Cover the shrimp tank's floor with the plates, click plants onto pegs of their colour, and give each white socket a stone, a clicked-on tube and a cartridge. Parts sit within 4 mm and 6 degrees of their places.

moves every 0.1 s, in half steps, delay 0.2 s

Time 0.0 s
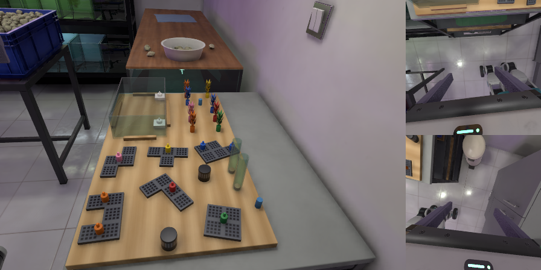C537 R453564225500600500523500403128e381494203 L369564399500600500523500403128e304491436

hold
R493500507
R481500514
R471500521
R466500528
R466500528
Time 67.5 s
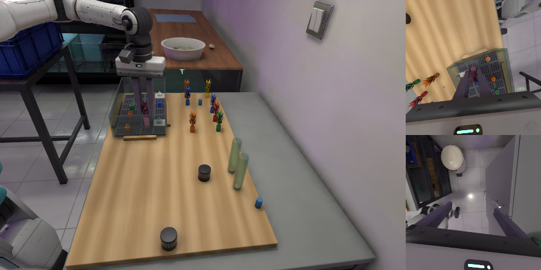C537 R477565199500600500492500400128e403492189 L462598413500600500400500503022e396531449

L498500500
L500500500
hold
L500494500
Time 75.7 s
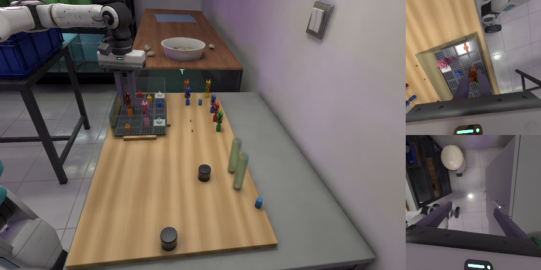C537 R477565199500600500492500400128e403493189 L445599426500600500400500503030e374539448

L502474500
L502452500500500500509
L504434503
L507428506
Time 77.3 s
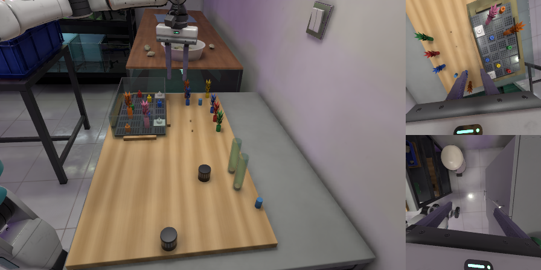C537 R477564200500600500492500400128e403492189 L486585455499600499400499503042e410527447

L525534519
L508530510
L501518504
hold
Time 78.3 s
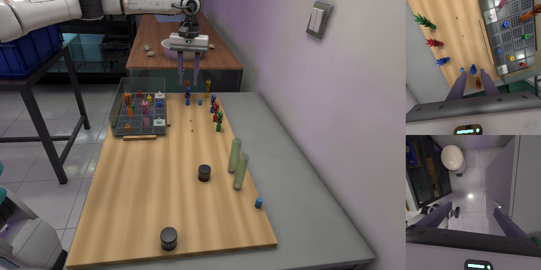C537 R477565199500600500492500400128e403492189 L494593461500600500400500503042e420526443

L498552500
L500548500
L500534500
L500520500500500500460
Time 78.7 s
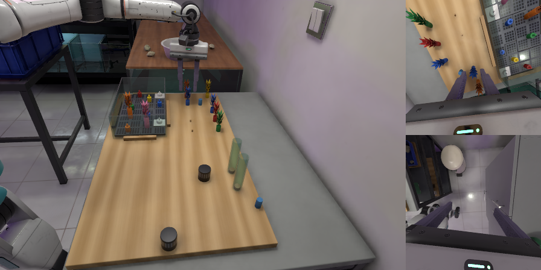C537 R477565199500600500492500400128e403492189 L494600460500600500400500503042e421528443

L500510500500500500460
L500506500500500500460
L500502500500500500460
hold
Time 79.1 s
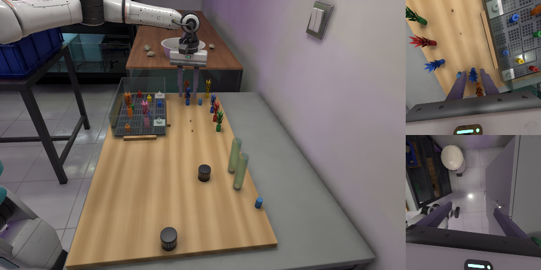C537 R477564199500600500492500400128e403492189 L493606460500600500400500503041e421530443

hold
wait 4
L500484500
L500464500
L498444498
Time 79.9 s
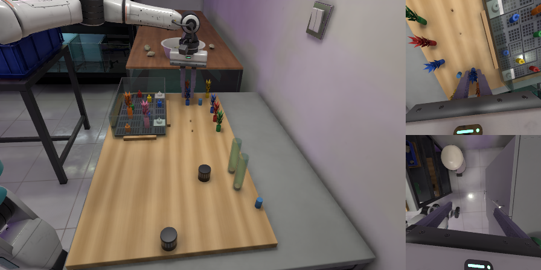C537 R477565199500600500492500400128e403492189 L493606460500600500400500503022e421530443

L493434494
L483432484
L473436472
L457448461
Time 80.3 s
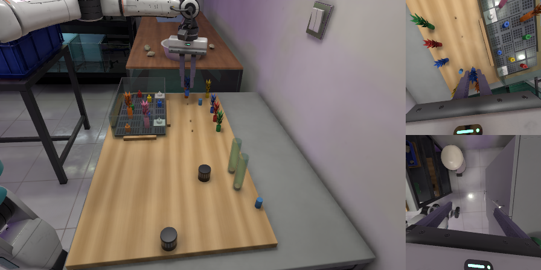C537 R477565199500600500492500400128e403492189 L492593459500600500400500503022e419527443

L443460448
L433476439
L428486432
L427496430
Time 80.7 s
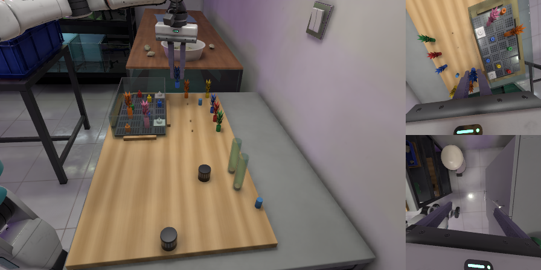C537 R477565199500600500492500400128e403492189 L482582450501600501400501503022e409527447

L429502430
L435516438
L445530450
L464544466e471516500
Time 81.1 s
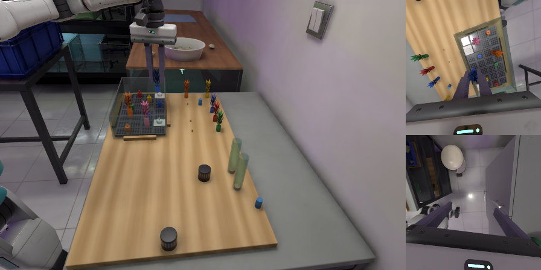C537 R477565199500600500492500400128e403492189 L467582435501600501400501503022e396531450

L483552482e480514498
L493542493
L498526498
L500514500
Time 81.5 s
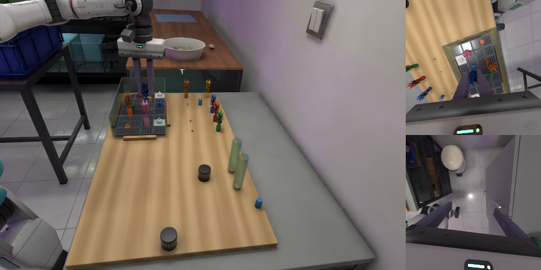C537 R477564200500600500492500400128e403493189 L460591429500600500400500503022e389534450

hold
hold
L500500500
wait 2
L500508500
L500516500
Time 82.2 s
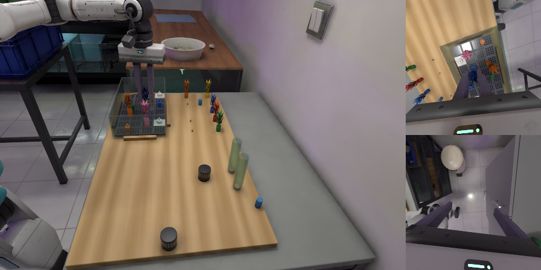C537 R477565199500600500492500400128e403493189 L460594428500600500400500503022e389534450

L500516500
L500512500
hold
hold
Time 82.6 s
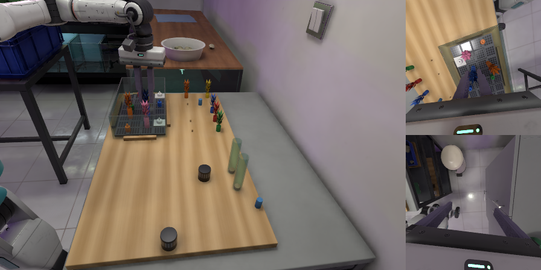C537 R477565199500600500492500400128e403493189 L460596428500600500400500503022e389534450

hold
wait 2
L500508500
L500516500
L500518502
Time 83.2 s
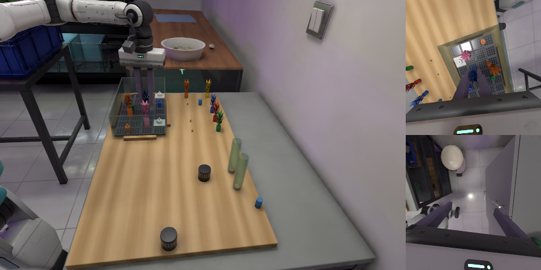C537 R477565199500600500492500400128e403493189 L460597428500600500400500503022e388534450

L500520500
hold
L500520502
hold
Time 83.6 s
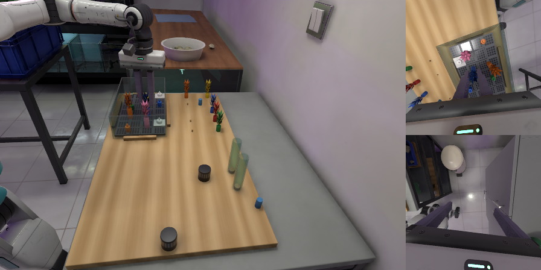C537 R477565199500600500492500400128e403492189 L460598428500600500400500503022e388534450

hold
L500510502
L500502500500500500511
L500500500
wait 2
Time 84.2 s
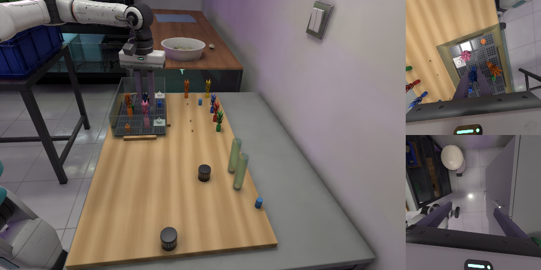C537 R477565199500600500492500400128e403493189 L460598428500600500400500503022e388534450

L500496500
L500476500
L500454500
L500434500
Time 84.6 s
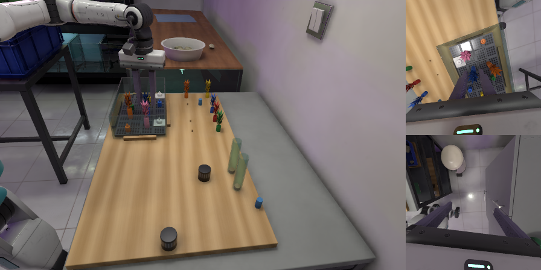C537 R477564199500600500492500400128e403493189 L460598429500600500400500503033e388534450

L504424499500500500509
L521436496
L545458491
L570484486
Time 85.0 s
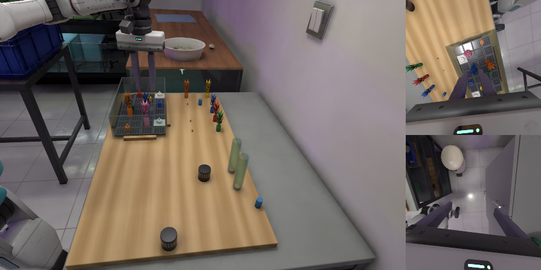C537 R477564199500600500492500400128e403493189 L461583428501600500400501504033e390533450

L589502484
L598512481e589468475
L600514482
L599512484500500498500
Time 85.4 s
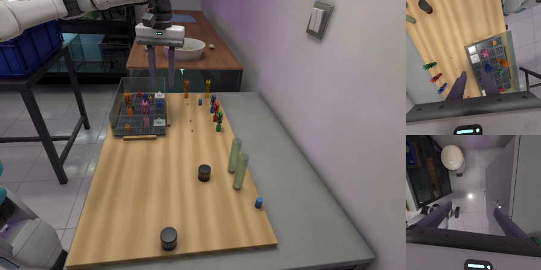C537 R477564199500600500492500400128e403493189 L478580425500600500400500504042e405528448

L600516482
L600514482
L598514481
L589514484
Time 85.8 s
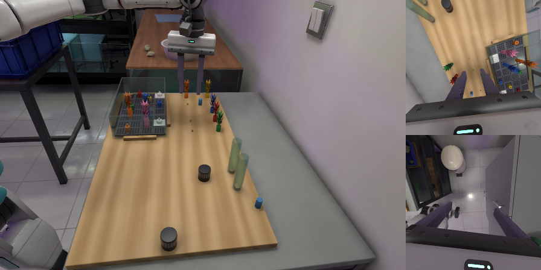C537 R477564200500600500492500400128e403492189 L499583421499600500400499503042e425523440

L580516486
L563526491
L544536495
L525534499
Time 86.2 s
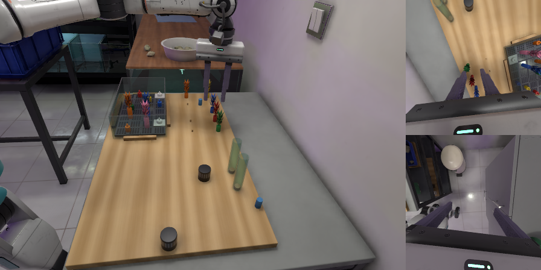C537 R477565199500600500492500400128e403492189 L518586418499600499400499503042e442522427

L508526500
L502514502
hold
hold
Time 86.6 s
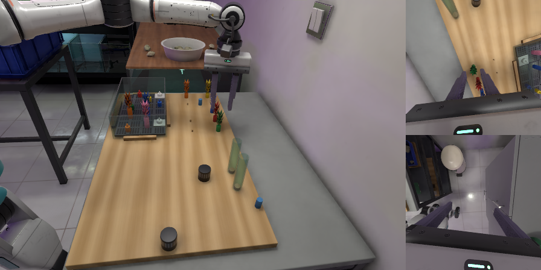C537 R477564199500600500492500400128e403492189 L522593417500600500400500504042e448525422

hold
hold
L500520500
L500542500
L500552502e500514500
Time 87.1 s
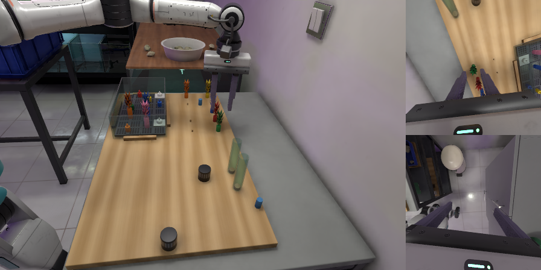C537 R477564199500600500492500400128e403493189 L522593417500600500400500504042e447525422

L500548500
L500534500
L500520500500500500460
L500510500500500500460
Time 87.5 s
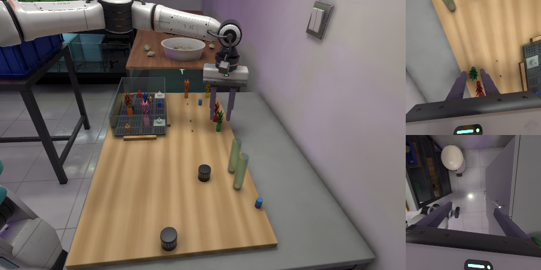C537 R477564200500600500492500400128e403492189 L522604418500600500400500504042e448528422

L500506500500500500460
hold
L500500498500500500460
hold
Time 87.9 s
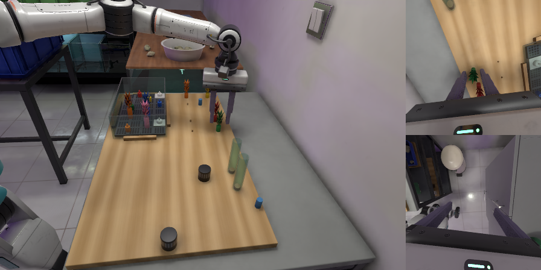C537 R477565199500600500492500400128e403492189 L522606418500600500400500503030e448530422

L500500500
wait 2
L498482500
L498462500
L491442502
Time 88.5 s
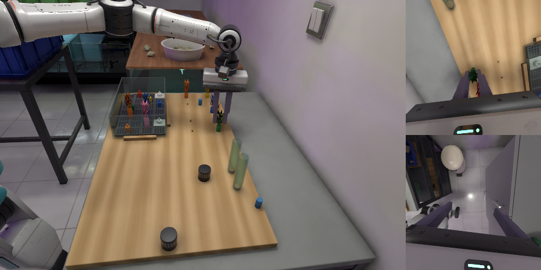C537 R477565199500600500492500400128e403492189 L522606418500600500400500504022e448530422

L480430506
L461428512
L439436520
L419450526
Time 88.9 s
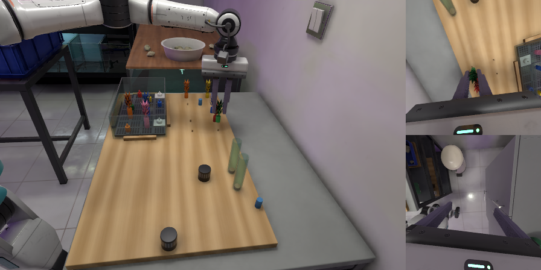C537 R477565199500600500492500400128e403492189 L520594418500600500400500504022e445525425

L408462528
L402472529
L400478530
L397482532
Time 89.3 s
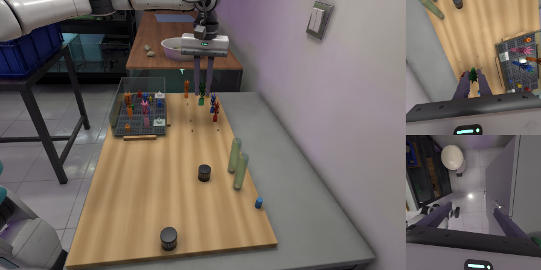C537 R477565200500600500492500400128e403492189 L504583423501600500400501503022e430522437

L397482532
L400482530
L400482530
L399484532
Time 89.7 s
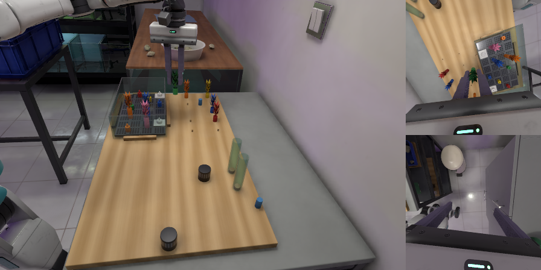C537 R477565200500600500492500400128e403492189 L482578430501600500400501503022e409526447

L399490532e415540505
L406502530e424540501
L418518524e423530496
L435538519e426512493
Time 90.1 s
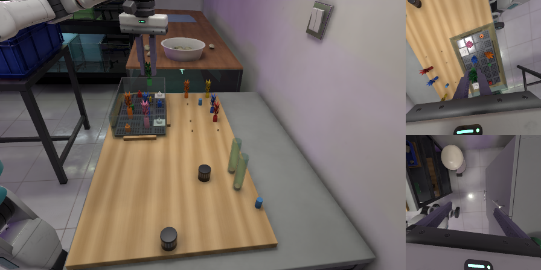C537 R477565199500600500492500400128e403493189 L460575436501600500400501503022e390533450

L452554517e435500491
L471560510e451490492
L487562503
L498550502
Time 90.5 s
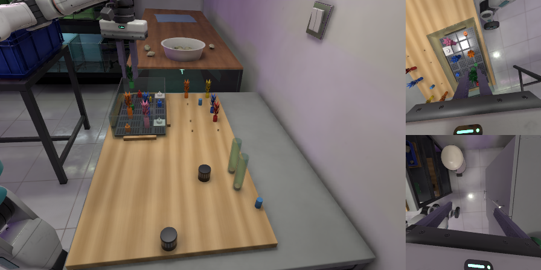C537 R477564199500600500492500400128e403492189 L445582441500600500400500503022e373537448

L500532500
L500516500
L500506500
hold
